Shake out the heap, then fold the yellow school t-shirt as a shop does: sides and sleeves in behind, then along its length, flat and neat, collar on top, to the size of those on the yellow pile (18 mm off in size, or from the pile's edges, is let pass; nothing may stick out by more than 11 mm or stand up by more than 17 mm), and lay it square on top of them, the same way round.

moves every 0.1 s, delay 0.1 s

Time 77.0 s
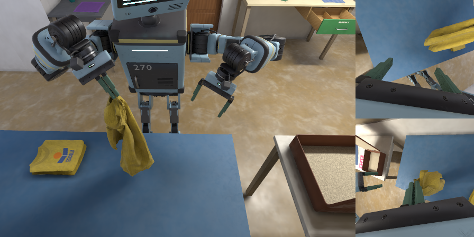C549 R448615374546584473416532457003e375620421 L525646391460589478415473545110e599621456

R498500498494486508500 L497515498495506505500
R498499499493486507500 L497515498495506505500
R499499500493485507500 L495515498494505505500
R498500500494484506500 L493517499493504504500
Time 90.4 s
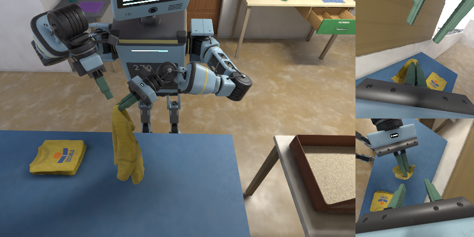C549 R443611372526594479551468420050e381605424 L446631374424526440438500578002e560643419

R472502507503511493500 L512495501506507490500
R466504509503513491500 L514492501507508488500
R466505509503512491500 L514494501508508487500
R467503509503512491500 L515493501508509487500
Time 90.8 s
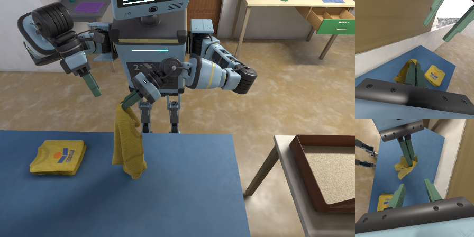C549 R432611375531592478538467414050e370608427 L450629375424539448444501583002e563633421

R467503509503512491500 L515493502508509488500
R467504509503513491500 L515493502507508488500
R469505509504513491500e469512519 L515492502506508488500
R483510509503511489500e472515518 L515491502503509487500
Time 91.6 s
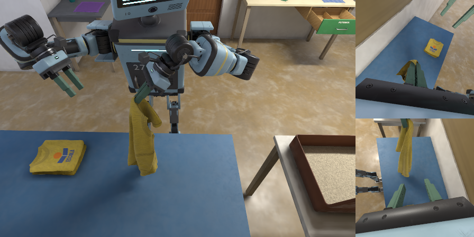C549 R414618382550582471496469405050e343623441 L463622376435570472467507594002e561618422

R505519510502510485500 L516488500496508487500
R505518510502510485500 L516488500496508487500
R505518510502510485500 L516489499496508487500
R505518510502510485500 L517489499496509487500
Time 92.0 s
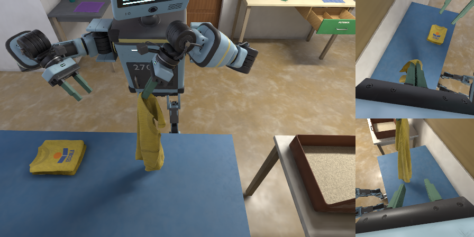C549 R417628387563568463472476407050e334633450 L471616376448582475483519597002e558612423

R505518510502510485500 L517488500496509487500
R504518510502510486500 L517488500496508487500
R504518510502510486500 L517488499496508487500
R504519510502510485500 L517488499496508487500
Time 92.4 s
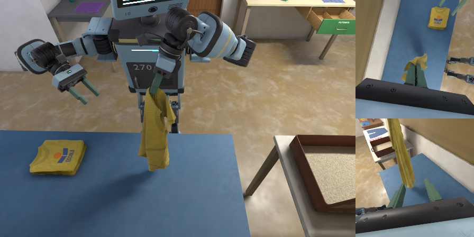C549 R419636392571554455453487412050e327639462 L479611376461589476501526597002e554605424

R504517509502509486500 L515489499496508488500
R502510506501506491500 L510493500498505493500
hold
hold
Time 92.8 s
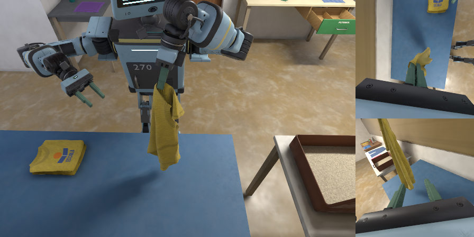C549 R420643395573542446441499419050e323642471 L485607376473593476515529594002e552600426

L500500499
hold
hold
hold
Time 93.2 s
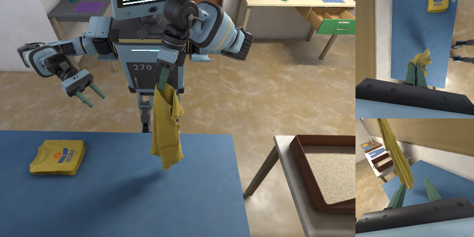C549 R420643395573542446441500419050e323642472 L485607376473593476515529594002e552600426

hold
hold
hold
hold
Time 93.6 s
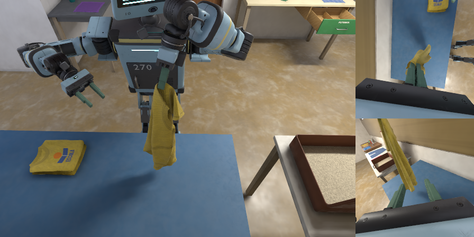C549 R420643395573542446441500419050e323642472 L485607376473593476515529594002e552600426

hold
hold
hold
hold
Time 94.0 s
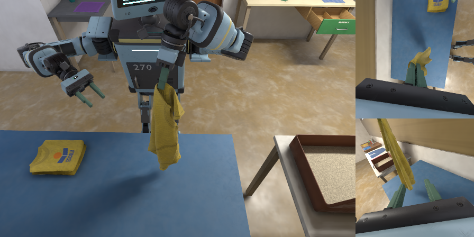C549 R420643395573542446441500419050e323642472 L485607376473593476515529594002e552600426

hold
hold
hold
hold
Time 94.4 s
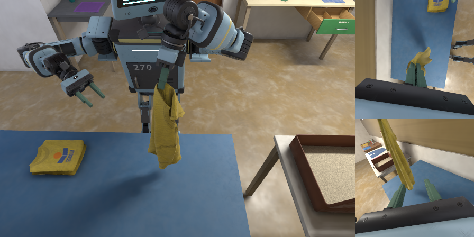C549 R420643395573542446441500419050e323642472 L485607376473593476515529594002e552600426

hold
hold
hold
hold
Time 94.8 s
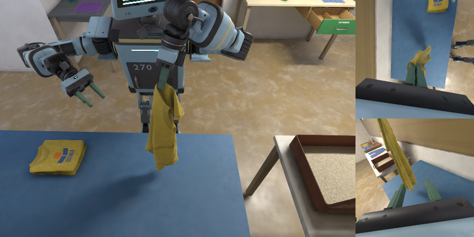C549 R420643395573542446441500419050e323642472 L485607376473593476515529594002e552600426

hold
hold
hold
hold
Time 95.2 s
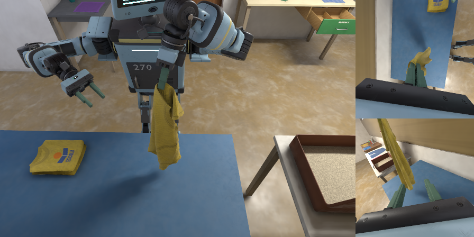C549 R420643395573542446441500419050e323642472 L485607376473593476515529594002e552600426

hold
hold
hold
hold
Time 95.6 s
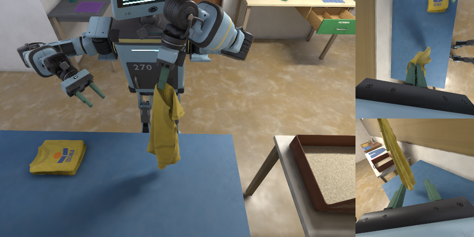C549 R420643395573542446441500419050e323642472 L485607376473593476515529594002e552600426

hold
hold
hold
hold
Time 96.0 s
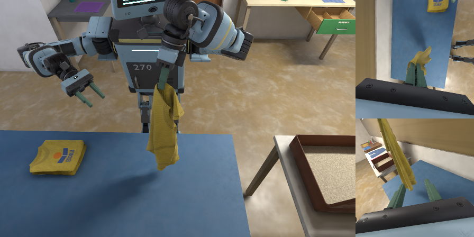C549 R420643395573542446441500419050e323642472 L485607376473593476515529594002e552600426

hold
hold
hold
hold
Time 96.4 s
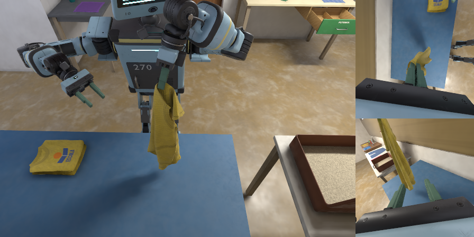C549 R420643395573542446441500419050e323642472 L485607376473593476515529594002e552600426

hold
hold
hold
hold
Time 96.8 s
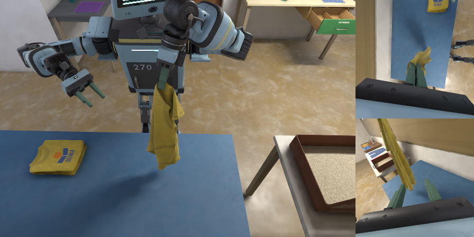C549 R420643395573542446441500419050e323642472 L485607376473593476515529594002e552600426

hold
hold
hold
hold
hold
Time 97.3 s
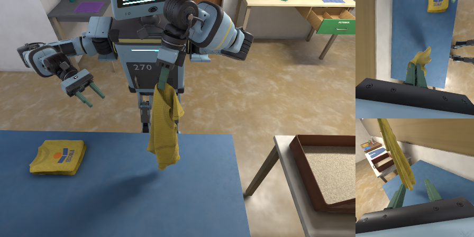C549 R420643395573542446441500419050e323642472 L485607376473593476515529594002e552600426

hold
hold
L500499497496503494500
L501498493493506488500
L501498492493507486500e487486504
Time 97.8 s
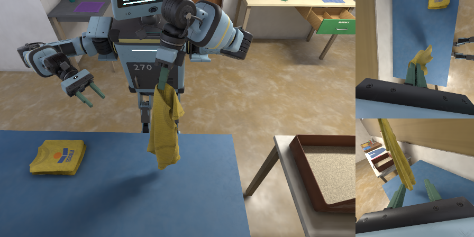C549 R420643395573542446441500419050e323642472 L485607375476594474518531594002e551600426

L502498492493507486500e488487504
L502497492492507486500
L502497492492506486500e489490504
Re500496501 L502497491492506486500e490486507
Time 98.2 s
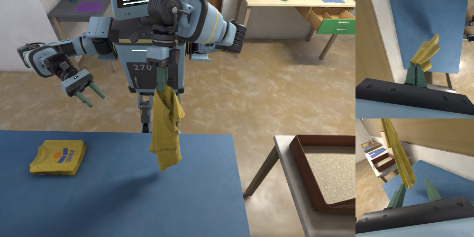C549 R420643395573542446441500419050e323642472 L486606372493594465535535587002e545595427

L501497492492507486500e492489506
L501496492492507486500e491493503
L501498491493507486500e491495502
L501496492493507486500e492494503
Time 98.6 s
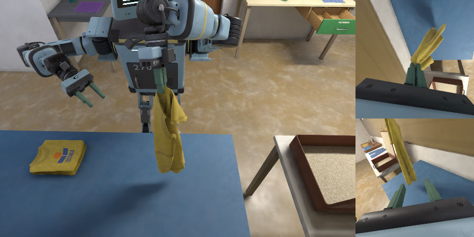C549 R420643395573542446441500419050e323641472 L487605367511588453552535578002e541591429

L501496492492507486500e493495502
L500497492492507487500e495497501
L500495492492507487500e495494503
L500496492493506486500
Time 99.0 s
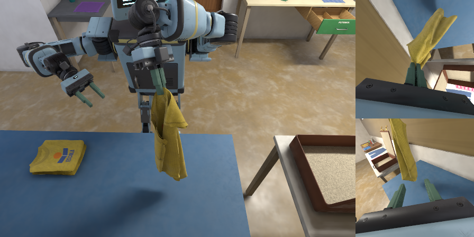C549 R420642395573542446441499419050e323641472 L487603364523578442567531568002e538588430

L500497492493506486500
L500496492492507486500
L500495492492507486500
L500495492493507487500
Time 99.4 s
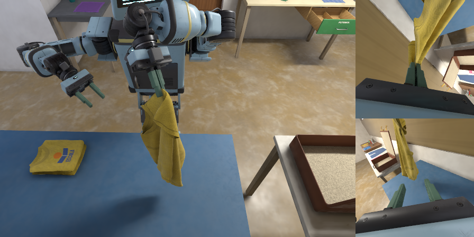C549 R420643395573542446441500419050e323641472 L487601360532565431579522558002e536587431

L499495492493507487500
L499496492493507486500
L499496492492507486500
L499495492492507486500
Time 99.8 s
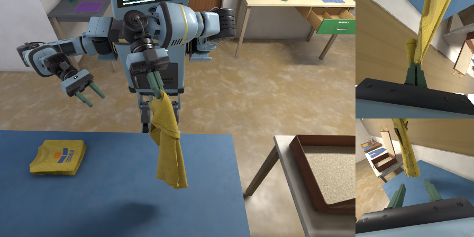C549 R420643395573542446441500419050e323641472 L487599356537550422588510547002e536586432

L500495493493506487500
L499497496496504492500
hold
hold
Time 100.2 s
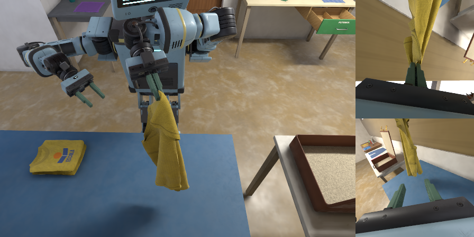C549 R420643395573542446441500419050e323641472 L487598354538538415591500540002e536585432

L500500500
hold
hold
hold
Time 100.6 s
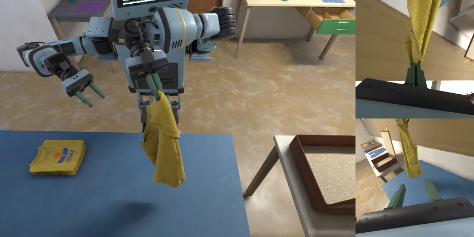C549 R420643395573542446441500419050e323641472 L487598354538538415591500540002e536585432

hold
hold
hold
hold
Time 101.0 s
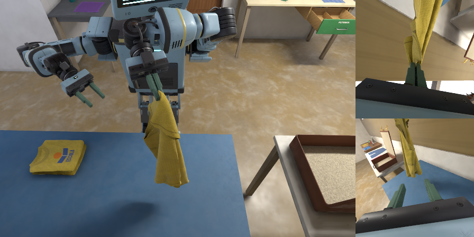C549 R420643395573542446441500419050e323641472 L487598354538538415591500540002e536585432

hold
hold
hold
hold
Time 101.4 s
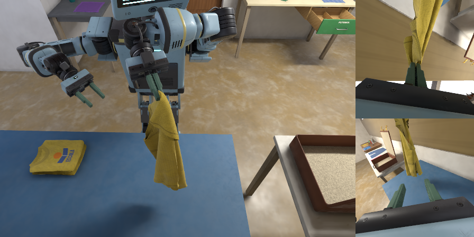C549 R420643395573542446441500419050e323641472 L487598354538538415591500541002e536585432

hold
hold
hold
hold
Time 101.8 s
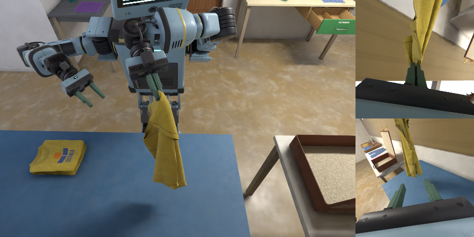C549 R420643395573542446441500419050e323641472 L487598354538538415591500540002e536585432

hold
hold
hold
hold
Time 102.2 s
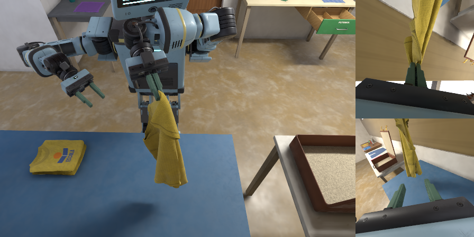C549 R420643395573542446441500419050e323641472 L487598354538538415591500540002e536585432

hold
hold
hold
hold
hold
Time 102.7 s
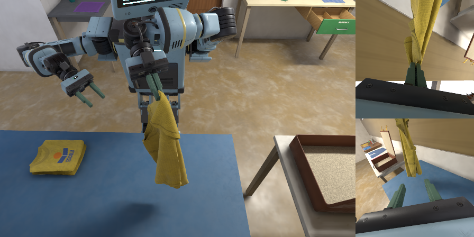C549 R420643395573542446441500419050e323641472 L487598354538538415591500540002e536585432

hold
hold
hold
hold
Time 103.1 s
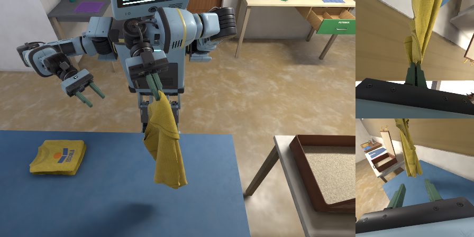C549 R420643395573542446441500419050e323641472 L487598354538538415591500540002e536585432

hold
hold
hold
R512507489500495498500
R524514477499489496500
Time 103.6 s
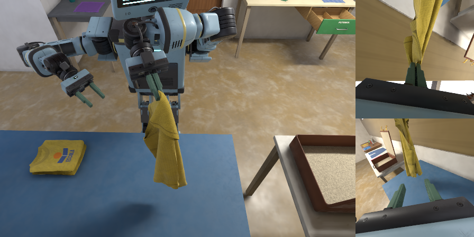C549 R420643395573542446441500419050e323641472 L487598354538538415591500540002e536585432

R528518472498487495500
R527517473498488495500
R527517474498488495500
R527516474498488495500
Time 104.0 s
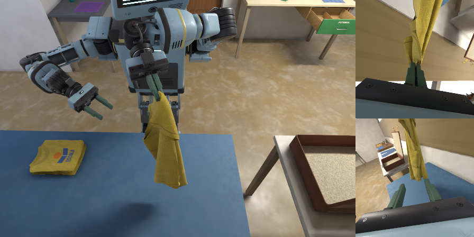C549 R432650384584536460456501410050e330649457 L487598354538538415591500541002e536585432

R527517474498488496500
R526517474498488496500
R526517474498488495500
R526517474498489495500
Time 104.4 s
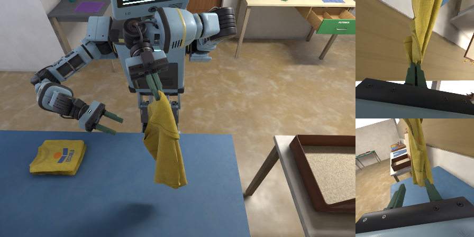C549 R442656374592529474472501404050e344661442 L487598354538538415591500541002e536585432

R526517474498489495500e543514472
R524515476498489496500
R515509485499493498500
hold
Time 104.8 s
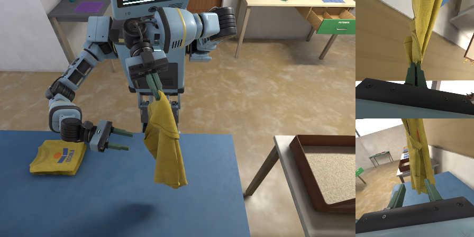C549 R455664362598521493493500400050e363668431 L487598354538538415591500541002e536585432

R499500499
hold
hold
hold
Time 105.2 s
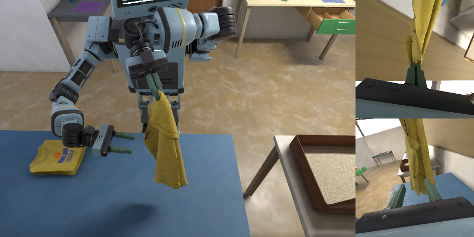C549 R456664360598520495495500400050e365668429 L487598354538538415591500540002e536585432

hold
hold
hold
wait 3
R510503500500500500494
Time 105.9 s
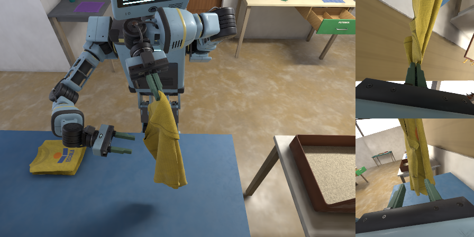C549 R456665360598521495495500400050e365668429 L487598354538538415591500540002e536585432

R520505499
R524506499
R523505498
R523506499
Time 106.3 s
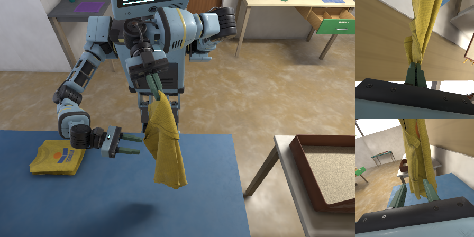C549 R464667360598521495495500400044e370669428 L487598354538538415591500541002e536585432

R522506499
R522506499e514500494
R521505499e513499494
R513503499
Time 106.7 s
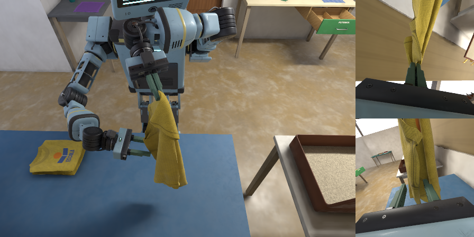C549 R474669359598521495495500400044e376670425 L487598354538538415591500541002e536585432

hold
R500500500
hold
R500500500
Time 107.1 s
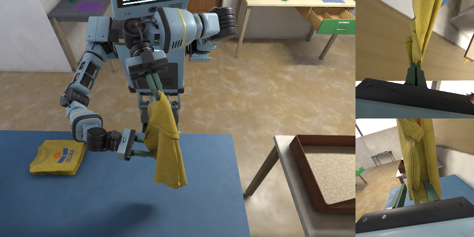C549 R476670359598521495495500400044e379670424 L487598354538538415591500540002e536585432

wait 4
R500500500500500500460
R500500500500500500460
R500500500500500500462
hold
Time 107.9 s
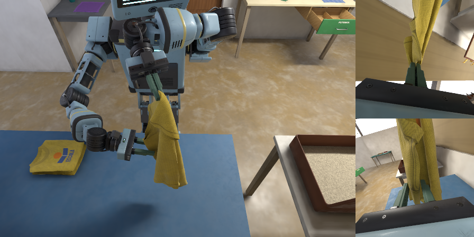C549 R476670359598521495495500400024e379670424 L487598354538538415591500540002e536585432

hold
hold
hold
hold
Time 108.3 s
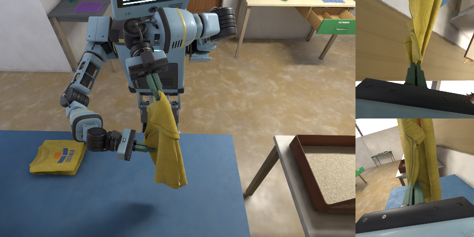C549 R476670359598521495495500400003e379670424 L487598354538538415591500540002e536585432

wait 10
R492494503500500504500 L502501503503498506500e504498503
R484488505500500508500 L504503506506497513500
R480484506500500510500 L505502508507496516500
R481486507501500510500 L506505507507496516500
